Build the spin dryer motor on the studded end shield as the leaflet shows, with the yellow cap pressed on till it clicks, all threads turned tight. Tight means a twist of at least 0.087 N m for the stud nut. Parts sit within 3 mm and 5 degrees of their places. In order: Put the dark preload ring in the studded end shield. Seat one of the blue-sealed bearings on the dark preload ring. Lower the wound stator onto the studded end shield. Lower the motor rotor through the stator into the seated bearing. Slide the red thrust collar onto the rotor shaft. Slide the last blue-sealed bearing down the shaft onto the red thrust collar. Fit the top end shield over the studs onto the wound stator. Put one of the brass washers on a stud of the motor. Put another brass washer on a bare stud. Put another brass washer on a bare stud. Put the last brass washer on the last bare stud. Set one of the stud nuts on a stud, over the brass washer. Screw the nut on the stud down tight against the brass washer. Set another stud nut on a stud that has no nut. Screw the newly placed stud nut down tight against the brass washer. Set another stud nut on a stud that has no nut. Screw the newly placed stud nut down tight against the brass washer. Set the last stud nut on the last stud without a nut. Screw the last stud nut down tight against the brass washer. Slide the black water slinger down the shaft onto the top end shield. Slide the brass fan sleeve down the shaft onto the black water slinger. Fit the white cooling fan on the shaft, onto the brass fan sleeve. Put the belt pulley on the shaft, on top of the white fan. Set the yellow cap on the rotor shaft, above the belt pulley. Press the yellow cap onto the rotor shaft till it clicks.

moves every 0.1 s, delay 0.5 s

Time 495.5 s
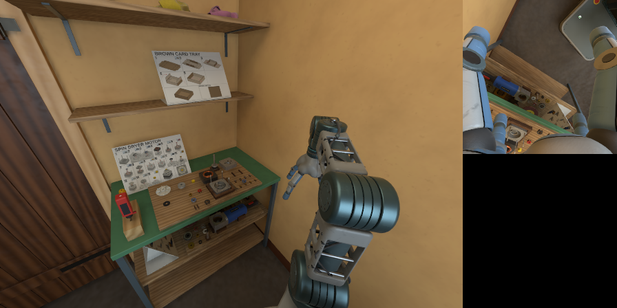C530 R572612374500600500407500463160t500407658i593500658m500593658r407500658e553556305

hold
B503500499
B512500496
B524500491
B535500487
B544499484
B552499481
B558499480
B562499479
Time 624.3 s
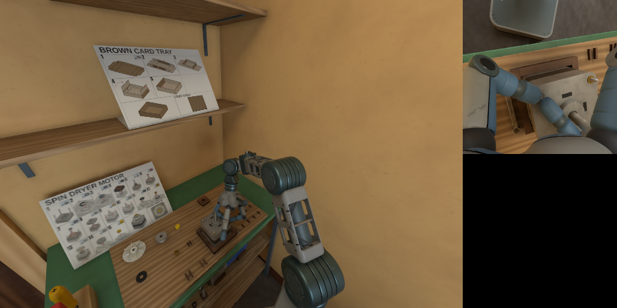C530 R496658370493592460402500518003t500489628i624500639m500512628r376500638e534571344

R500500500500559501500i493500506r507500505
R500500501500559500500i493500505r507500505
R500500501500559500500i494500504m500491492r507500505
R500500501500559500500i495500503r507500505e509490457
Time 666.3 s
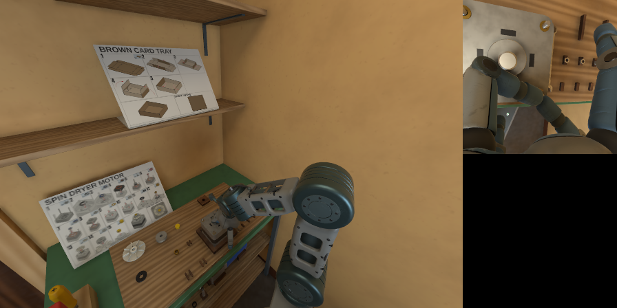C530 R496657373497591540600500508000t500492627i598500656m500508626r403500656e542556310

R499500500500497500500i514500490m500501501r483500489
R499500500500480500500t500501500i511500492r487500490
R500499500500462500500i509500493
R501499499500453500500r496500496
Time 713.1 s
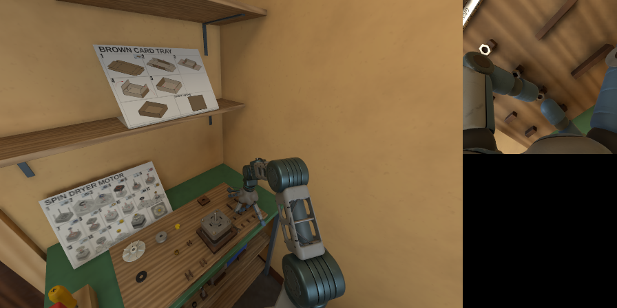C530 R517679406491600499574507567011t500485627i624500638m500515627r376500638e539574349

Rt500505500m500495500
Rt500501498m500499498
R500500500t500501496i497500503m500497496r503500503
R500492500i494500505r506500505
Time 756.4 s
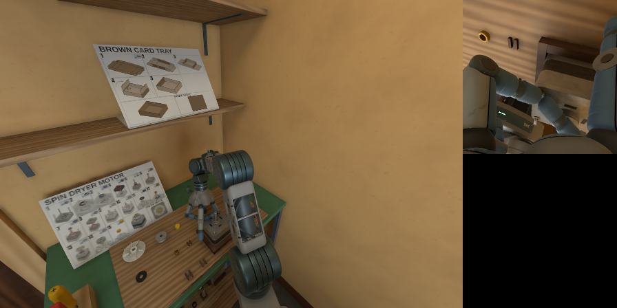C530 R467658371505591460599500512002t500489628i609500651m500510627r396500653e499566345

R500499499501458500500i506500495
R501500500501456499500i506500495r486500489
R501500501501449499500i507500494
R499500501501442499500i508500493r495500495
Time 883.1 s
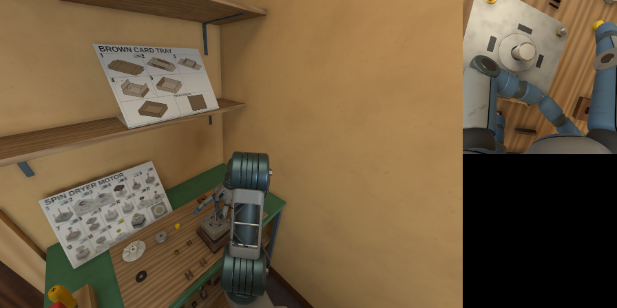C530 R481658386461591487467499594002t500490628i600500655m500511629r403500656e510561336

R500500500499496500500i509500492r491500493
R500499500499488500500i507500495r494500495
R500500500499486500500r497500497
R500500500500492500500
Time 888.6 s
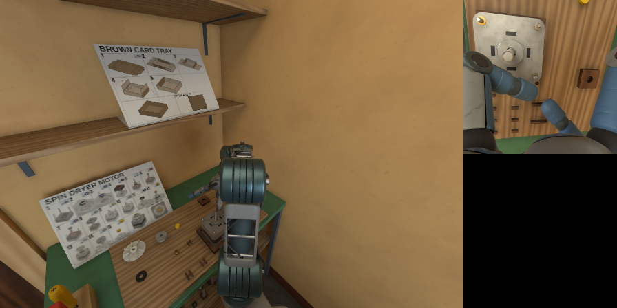C530 R484642387476597499496500600013t500484628i623500639m500516628r377500639e505557322

R505536502499502488500
R502529500500501491500
R500522500
R499512500500500498500
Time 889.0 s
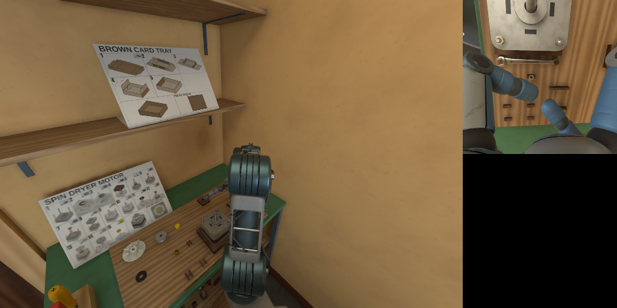C530 R499651392483598495500505600012t500484628i624500639m500516628r376500638e508559329

hold
hold
hold
R501510500
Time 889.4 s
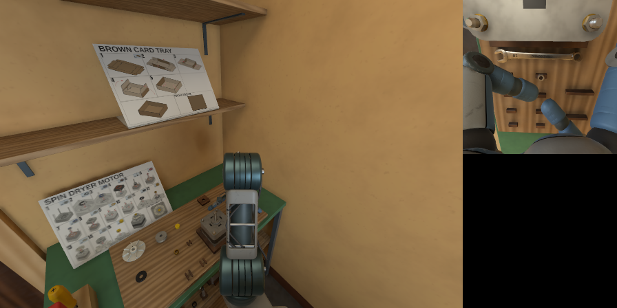C530 R503666393498600493504507600012t500484628i624500639m500516628r376500638e505562337

R500520500
R500521500
R500517500
R500509499
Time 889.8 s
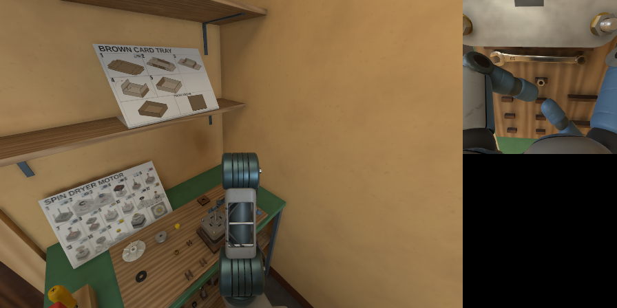C530 R503669393500600492505508600012t500484628i624500639m500516628r376500638e504563339

hold
R500500500i501500499
hold
Rt500505500m500495500
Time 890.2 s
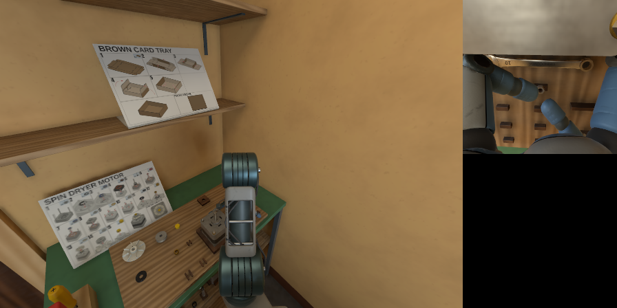C530 R503676393500600492505508600012t500484628i624500639m500516628r376500638e504565342

hold
Rt500505500m500495500
Rt500505500m500495500
Rt500503500m500497500
Rt500501498i499500501m500498498r501500501
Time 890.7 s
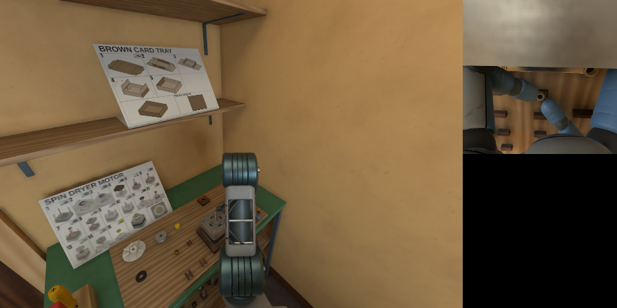C530 R503678393500600493505507600012t500484628i624500638m500516628r376500638e504566343

R500499500t500501497i496500504m500497496r504500503
R500491500i493500506r506500505
R500480500t500502498i493500506m500497497r507500506
R500468500i494500505m500497498r507500505
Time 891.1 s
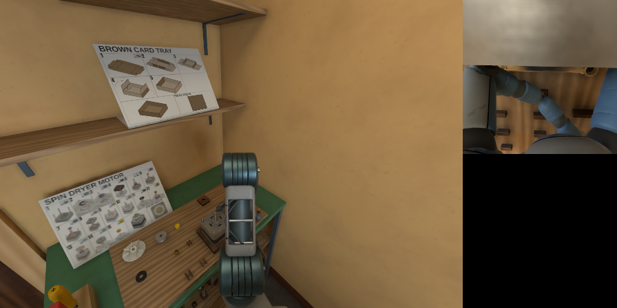C530 R503678393500600493505507600002t500489628i624500638m500511628r376500638e504566343

R500459499i494500505r507500505
R498452496500500500500i495500504r506500504
R496450493500498500500i497500502r507500505
R493458489500489500500t500502499i500500499
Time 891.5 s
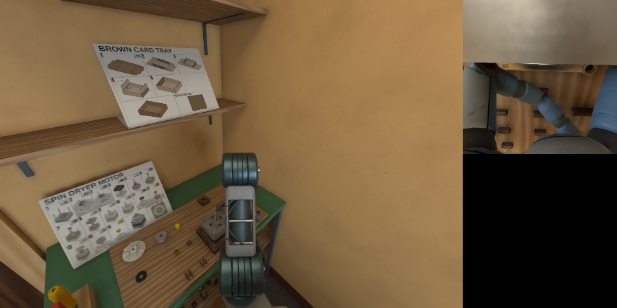C530 R503677392500600493505507600002t500490627i621500641m500510628r379500641e504565342

R491469487500479500500
R490479486500470500500i497500502r502500501
R490486485500464500500i494500504e497496482
R490491484500462500500e497497482
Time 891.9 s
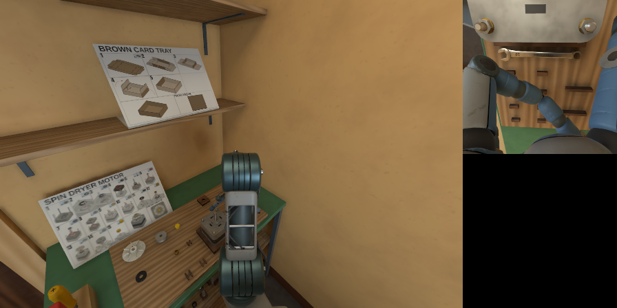C530 R502660392500600493505507600002t500490627i614500647m500511628r387500647e504560333

R488494483500462500500
R489497482500463500500
R489499482500463501500
R488500482500462501500
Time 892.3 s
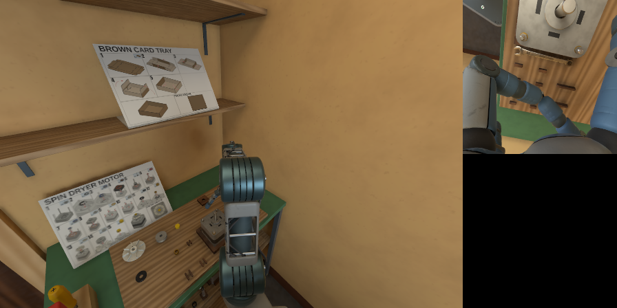C530 R499645387502600495476505597002t500490628i613500646m500511628r392500651e503557322

R488500482500462501500
R489500482500462501500
R489500482499462501500
R489500482499462501500
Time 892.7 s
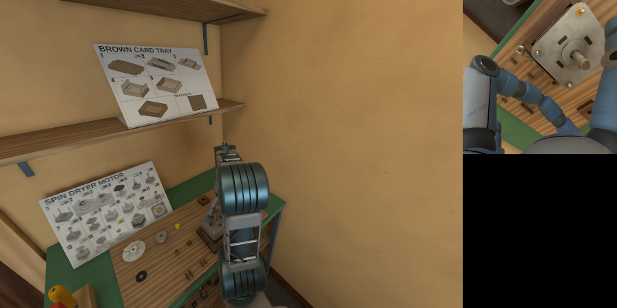C530 R495642381504600497432505573002t500490628i608500650m500511628r393500651e503556313

R489501482499463501500
R489502483500463501500
R489504483499462501500
R490508484499462501500
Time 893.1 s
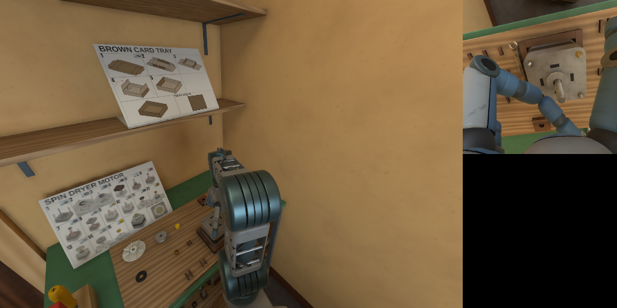C530 R489642372503600500402503517002t500490628i608500650m500511628r393500651e506556305

R491511486499464501500
R494514491499471501500
R497516496499479500500
R499511498500489500500
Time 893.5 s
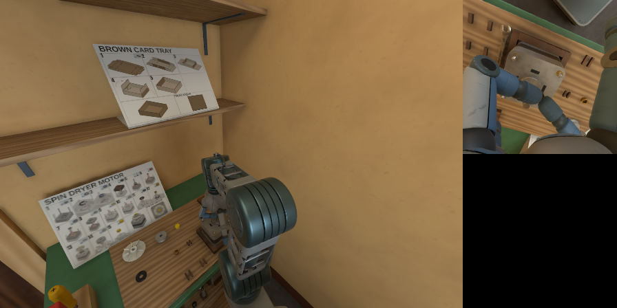C530 R484643364502600501408502461002t500490628i608500650m500511628r393500651e510556300

hold
Rm500496496
hold
hold
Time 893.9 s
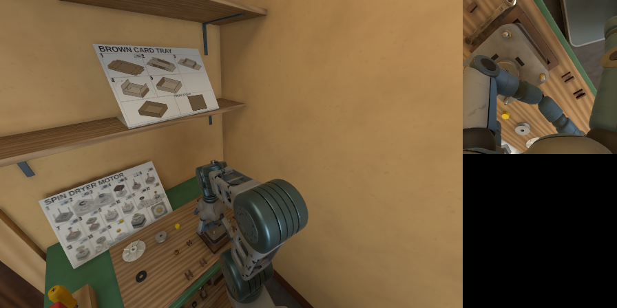C530 R480647358500600500440500420002t500490628i608500650m500511628r393500651e514557300

R501502500
R502504500
R502505500
R501505499
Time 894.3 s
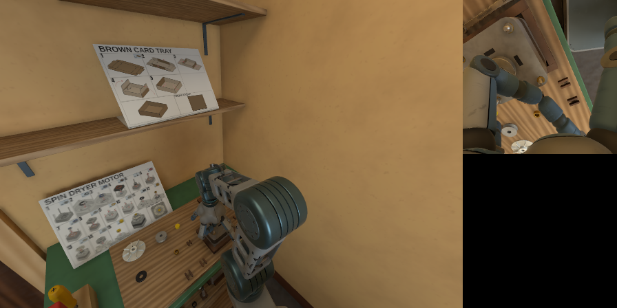C530 R480650358500600500448500414002t500490628i608500650m500511628r393500651e514557301

R501505499
R500506500
R500506500
R500505500
